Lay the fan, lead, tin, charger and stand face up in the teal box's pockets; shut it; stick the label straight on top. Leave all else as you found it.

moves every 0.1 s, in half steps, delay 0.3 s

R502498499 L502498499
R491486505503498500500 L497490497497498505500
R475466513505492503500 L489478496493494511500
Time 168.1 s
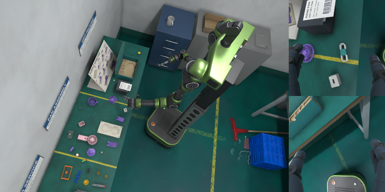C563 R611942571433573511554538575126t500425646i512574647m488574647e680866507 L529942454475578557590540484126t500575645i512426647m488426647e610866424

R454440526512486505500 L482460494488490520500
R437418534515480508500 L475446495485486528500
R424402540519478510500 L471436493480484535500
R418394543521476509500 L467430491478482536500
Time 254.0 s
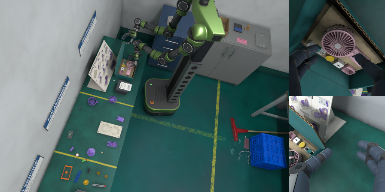C563 R508925614433564462450500587052t500478645i512548647m488547647e616876619 L527947567468595497544512411069t500543645i512457647m488457647e599868531

Rt500499500i500488500m500488500 L494490468543470498500t500497500i500503500m500503500
Rt500501500i500499500m500499500 L492488462543470495500t500498500i500503500m500502500
Rt500505499i500499499m500498499 L492488457542470494500t500497499i500503499m500503499
Rt500499500i500499500m500499500 L489486449542468494500t500491498i500507499m500507499
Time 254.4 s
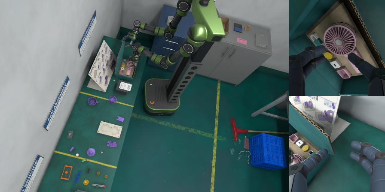C563 R507925609433564462450500587041t500473645i512532647m488531647e616876618 L526945564467593515558533426042t500530645i512471647m488471647e604872521

Rt500502499i500495499m500495499 L486484443542468494500t500498500i500502500m500501500
Rt500505498i500493499m500493499 L484482435540466492500t500494499i500505499m500504499
Rt500498500i500497500m500498500 L481480430539466491500t500503501i500499500m500499500
Rt500496501i500498501 L478480424538466492500m500499501
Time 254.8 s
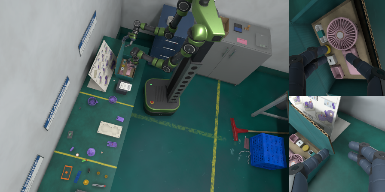C563 R507925609433564462450500587037t500475645i512530646m488528646e616876618 L524944557467589530571545445033t500524644i512475646m488475646e608874514

Rm500501501 L474480420536466490500i500498501
R502500499 L472480414536466490500
L469482411537466488500
L465484409537464488500
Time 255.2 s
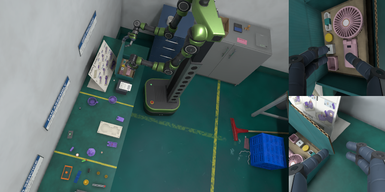C563 R507925609433564462450500587035t500474645i512527647m488526646e616876618 L520941546464583542581550470036t500527645i512475646m488474647e610875509

L461484407535464486500
L457484405534464485500
L454484408533464483500
L449482412533462483500
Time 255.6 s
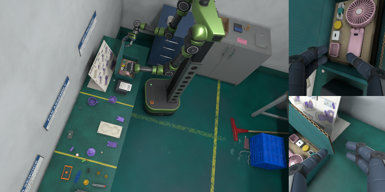C563 R507926609433564462450500587036t500473645i512526647m488526647e616876618 L515938532461577551588548495036t500527645i512474647m488474647e607874504

L445482419531462481500
L440478428531464481500
L436474439530464480500
L433470457530466477500
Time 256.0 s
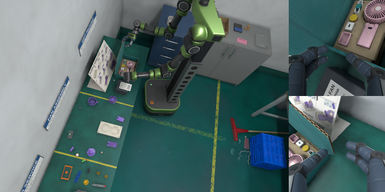C563 R507926609433564462450500587036t500473645i512526647m488526647e616876618 L508936520458571556590540518036t500527645i512474647m488474647e601872500

L431466474529468476500
L436466496528470474500
L442466512525474474500
L452470527522478476500
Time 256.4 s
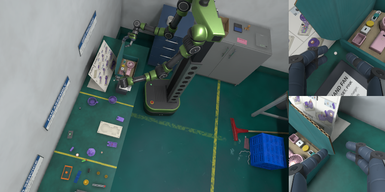C563 R507926609433564462450500587036t500473645i512526647m488526647e616876618 L496931511455566559588522543036t500527645i512474647m488474647e586866493

L463474534517482480500
L478482526512488487500
hold
L498494507
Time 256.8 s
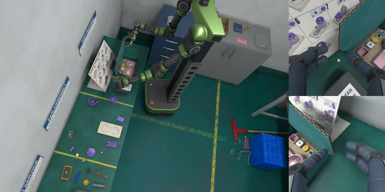C563 R507926609433564462450500587036t500473645i512526647m488526647e616876618 L488927513455565562583504556036t500527645i512474647m488474647e577860490

hold
hold
hold
hold
hold
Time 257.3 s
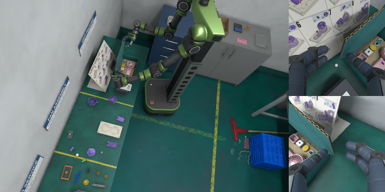C563 R507926609433564462450500587036t500473645i512526647m488526647e616876618 L486926515456564562581500558036t500527645i512474647m488474647e575859491

R501498502 L503498503
R503498503
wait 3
R494500474 L509496526
R489500449500504500500 L514498551500496500500
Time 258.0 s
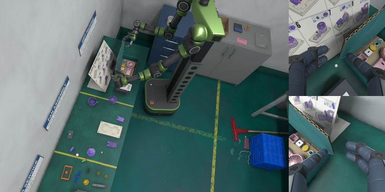C563 R507925609433564462450500587036t500473645i512526647m488526647e616876618 L486926516456564562582500558036t500527645i512474647m488474647e575859491

R488500442500516500500 L516498557500484500500
R491498452500530500500 L516498547500468500500
R500496469500542500500 L514496530500456500500
R506496479500548500500 L515496518501450502500
R510496487498552501500 L515496511501448502500
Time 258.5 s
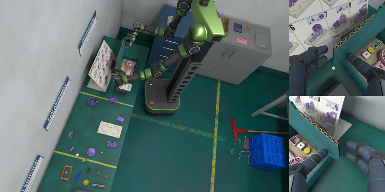C563 R505926603432564465454500589036t500473645i512526647m488526647e619876616 L487926522453565560579500561036t500527645i512474647m488474647e582864495

R512498490498552501500 L518498506501448502500
R514498491498552501500 L517498504501448502500
R514498491500552500500 L518498503501448502500
R514500491500554500500 L518498503500448500500m500502499
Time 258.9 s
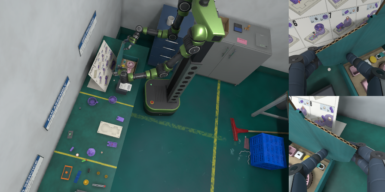C563 R505926600425565483478500598036t500473645i512526647m488526647e629877614 L489925525439565546561500580037t500527645i512474647m488473647e597871499

R512500490501554502500 L518498506500448500500m500503499
R514500488501554502500m500498499 L519498507500448500500
R512500487501552502500 L518498509501446502500t500499500m500503499
R509498482498552501500 L519500513501448502500
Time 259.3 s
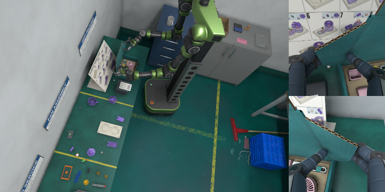C563 R507926599424565505506499600037t500472645i512526647m488527647e636876615 L491925525429565528536500593038t500528645i512474647m488472647e610875503

R506498476498550501500 L518500519500448503500m500504499
R504498465498550501500t500501501 L519500529498450501500t500500501
R501496455498546501500m500497499 L519498539500454500500
R498496460498536504500t500499501 L515498537501466502500
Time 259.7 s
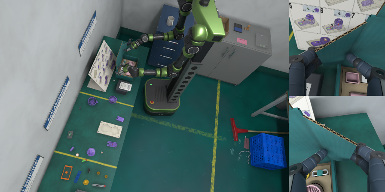C563 R509926597429565527533498594036t500473645i512526647m488527647e637876618 L493925526424565507509500600036t500527645i512474647m488473647e620876505

R498494473t500499500m500494499 L511496525m500505499
Rm500493499 L506498513501490502500t500501500
Lm500506499
Rm500493499
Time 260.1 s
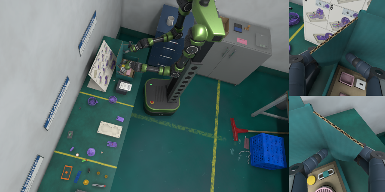C563 R509926592435565540552499585037t500473646i512526647m488529647e633876618 L495926530425565490488501599036t500526646i512474647m488472647e624877505

Rm500493499
Rm500493499 Lm500507499
R503498500t500506500i500494500m500498500 L504500502500502500500t500494499i500505500m500502499
R509498495499496498500m500499500 L513500503500506500500m500501500
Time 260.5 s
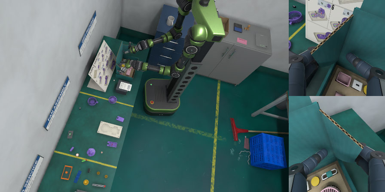C563 R509925591436564543556500583037t500473646i512526647m488528647e632876618 L496925531425564487483500599037t500527646i512474647m488473647e625877505

R516498491499492498500t500506500i500494500m500500499 L519500505500512500500t500494500i500505500m500501500
R519500489500482500500t500506500i500494500 L525498505500518500500t500495500i500505500m500501500
R521500488500476500500t500506500i500494500 L525498505500526500500t500496500i500505500
R521500488500468500500t500506500i500500499m500499500 L524498506500532500500t500495500i500505500
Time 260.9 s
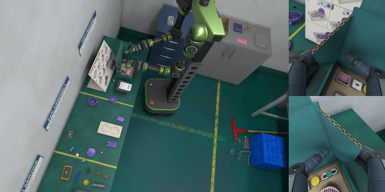C563 R509926590436564542555500583030t500478646i512521647m488529647e632876618 L496925531424564488485500599031t500523645i512478647m488471647e626877505

R518498487500466500500t500506500 L522498505500536500500t500495500i500501499m500502499
R518498490500462500500t500506500i500500499 L521500503500538500500t500495500i500501499
R515498493500462500500t500506499i500498499 L518498500500538500500t500495500
R514498498500464500500t500506499i500498499m500498499 L514498498500538500500t500495500i500503499
